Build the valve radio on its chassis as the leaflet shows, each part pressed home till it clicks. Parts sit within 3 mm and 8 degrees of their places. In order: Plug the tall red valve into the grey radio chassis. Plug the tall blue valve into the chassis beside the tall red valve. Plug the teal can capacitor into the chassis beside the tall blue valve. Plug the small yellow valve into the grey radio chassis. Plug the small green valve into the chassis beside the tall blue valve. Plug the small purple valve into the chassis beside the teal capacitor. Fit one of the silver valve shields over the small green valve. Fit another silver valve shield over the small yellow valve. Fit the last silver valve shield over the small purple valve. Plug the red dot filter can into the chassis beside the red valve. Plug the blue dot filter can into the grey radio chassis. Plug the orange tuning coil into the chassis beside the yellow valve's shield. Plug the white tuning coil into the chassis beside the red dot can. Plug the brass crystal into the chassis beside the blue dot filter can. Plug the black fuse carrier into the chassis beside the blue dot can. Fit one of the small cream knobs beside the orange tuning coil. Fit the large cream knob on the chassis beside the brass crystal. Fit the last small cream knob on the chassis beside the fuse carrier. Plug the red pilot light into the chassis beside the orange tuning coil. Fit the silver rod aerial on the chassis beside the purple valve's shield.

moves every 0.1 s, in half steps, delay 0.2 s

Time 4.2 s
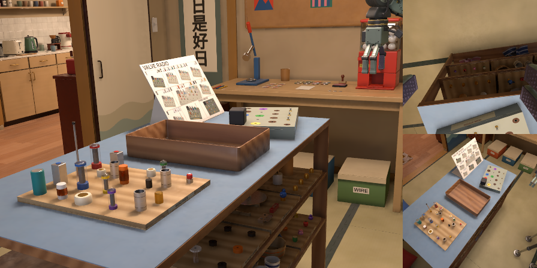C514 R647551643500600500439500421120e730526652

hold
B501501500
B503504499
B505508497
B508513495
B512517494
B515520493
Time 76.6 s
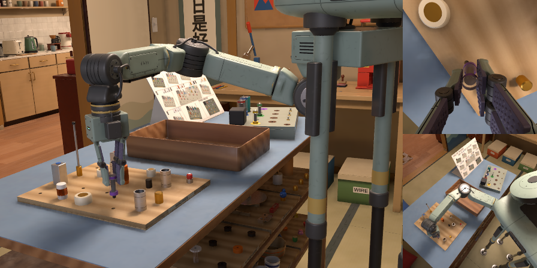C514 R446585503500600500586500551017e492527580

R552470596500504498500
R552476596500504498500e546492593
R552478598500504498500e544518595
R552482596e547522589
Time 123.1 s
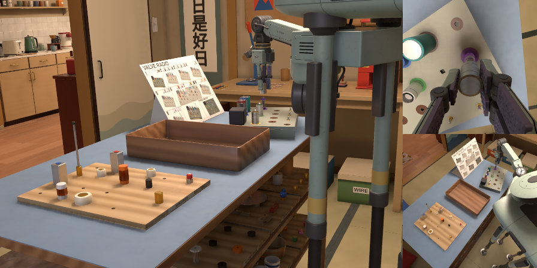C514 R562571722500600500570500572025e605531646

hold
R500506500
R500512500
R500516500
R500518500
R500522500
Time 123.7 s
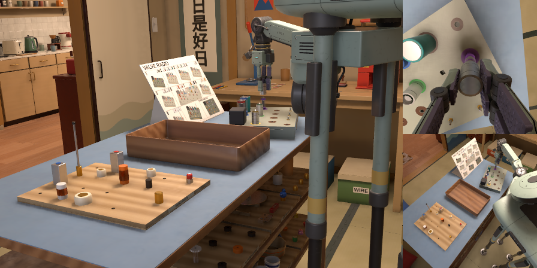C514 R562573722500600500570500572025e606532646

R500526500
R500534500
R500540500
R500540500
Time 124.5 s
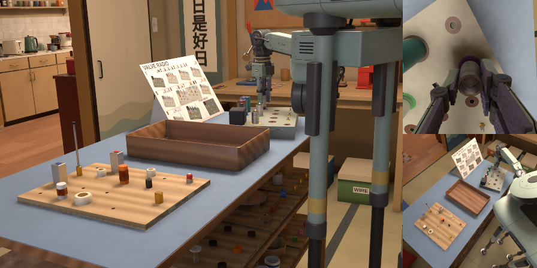C514 R562586722500600500570500572025e609538646

hold
hold
R500504500
R500500500
R500498500
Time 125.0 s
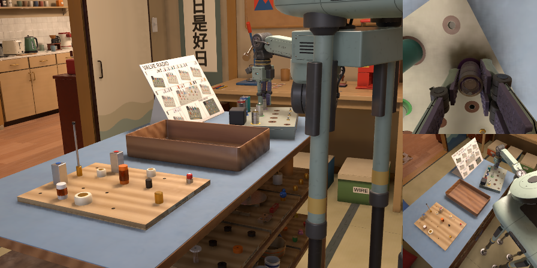C514 R562588722500600500570500572025e609539646

hold
hold
hold
R500498500500500500515
R500498500500500500514
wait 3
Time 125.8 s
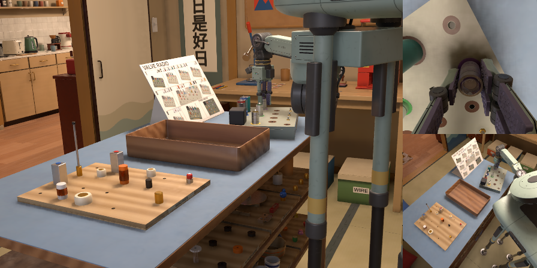C514 R562588722500600500570500572030e609539646

hold
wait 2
R500474500
R498446498
R486432482
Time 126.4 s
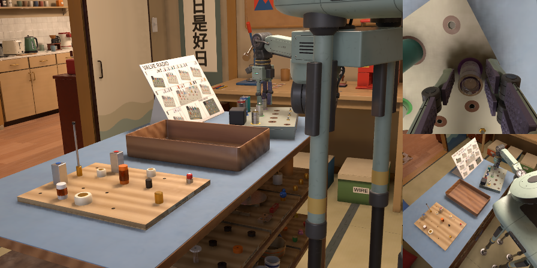C514 R562588722500600500570500572039e609539646

R471434464500498500503
R453446443
R441460428498496500500
R434474419498496500500
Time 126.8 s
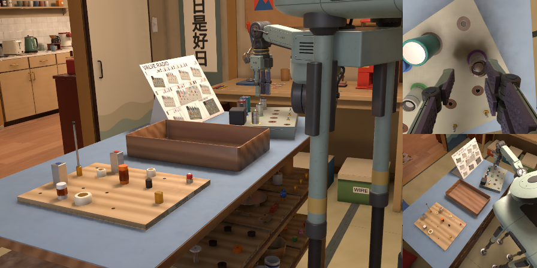C514 R559575718500600501569500572040e609533645

R431482414498496500500
R427486410498496502500
R429490412498496502500
R429494414498496500500
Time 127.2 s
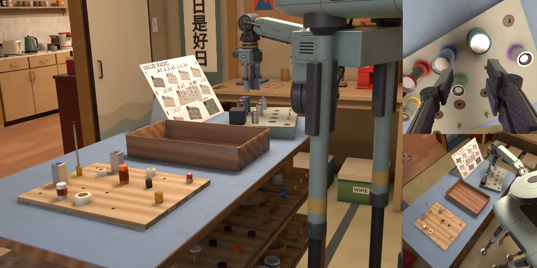C514 R546568702500600501568499574042e611528643

R427496414498494500500
R427498412
R427500410498496502500e475498509
R427502412500496502500
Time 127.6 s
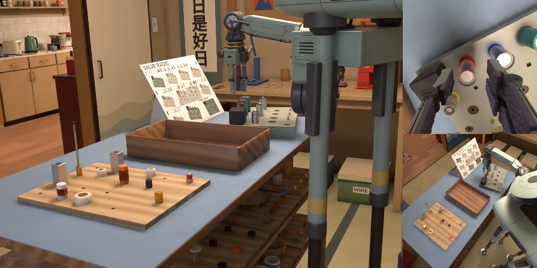C514 R531566683501600501565499576042e608525642

R427504412500494502500
R427504412498494500500
R427504412498496500500
R429504414498496500500
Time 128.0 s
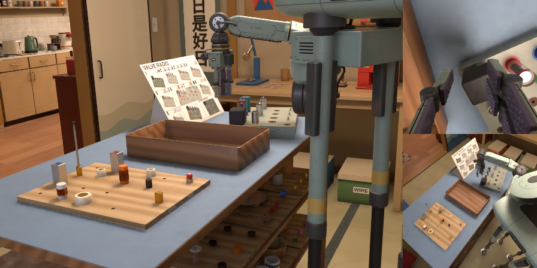C514 R515567664500600501562499578042e602524644

R429506412500496502500
R429506412500496502500
R429506412498496500500
R429506414498496500500
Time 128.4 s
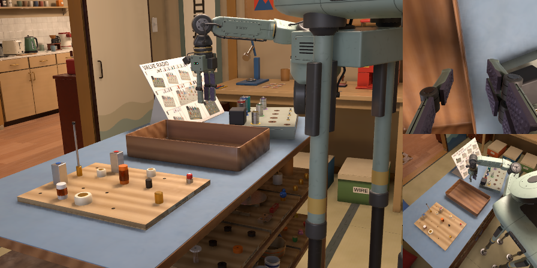C514 R500568645500600501560499580042e589520646

R429506414500494502500e419500499
R427508412e409524504
R429508414498496502500e407524500
R429508414498496500500e405510487
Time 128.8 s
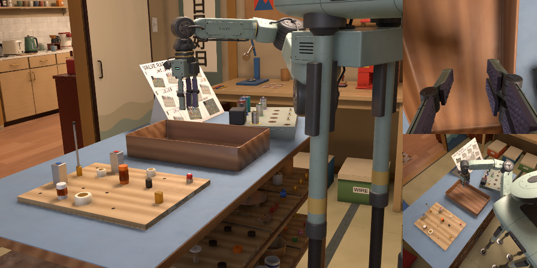C514 R484569626500600501557499582042e572518646

R429508412500496500500
R429510412500496502500
R427510412500494502500
R429512412500494502500
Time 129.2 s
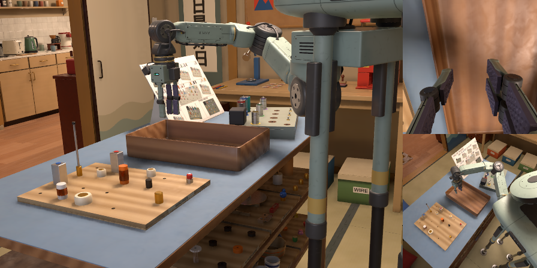C514 R469571608501600500555499584042e551521643

R429512412500496502500
R429514414500496502500
R430516416500496502500
R429522414500496502500
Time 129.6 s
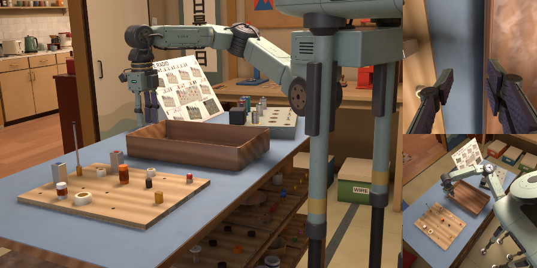C514 R454573589501600500552500586042e532520634

R434528421500496502500
R453534443
R476536471
R491524491
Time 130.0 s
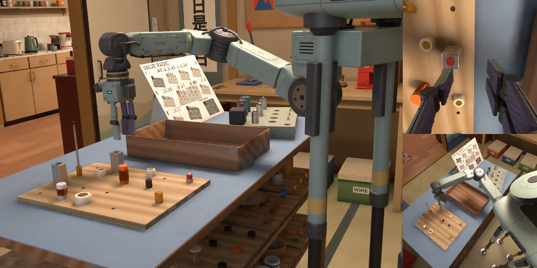C514 R440578571501600500549500587042e514523621

hold
hold
hold
R498526500
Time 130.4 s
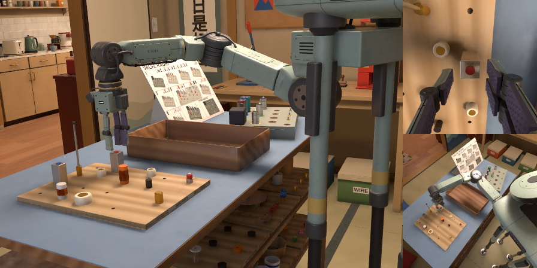C514 R436583567500600500549500587042e511525618

R498550500500500500493
R500550500
R500532500
R500514502
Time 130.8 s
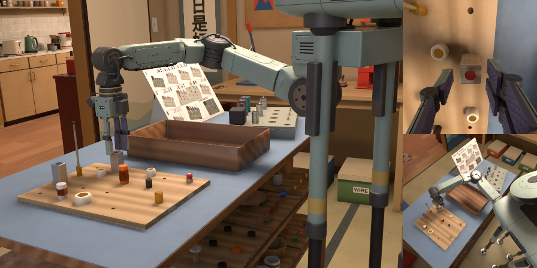C514 R436588567500600500549500587042e510527619

hold
R500500500
R500500500500500500465
hold
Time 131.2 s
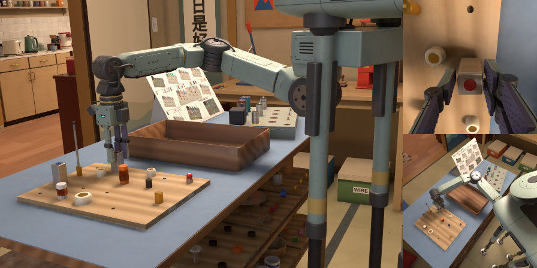C514 R436592567500600500549500587035e510529619

R500500500
hold
hold
hold
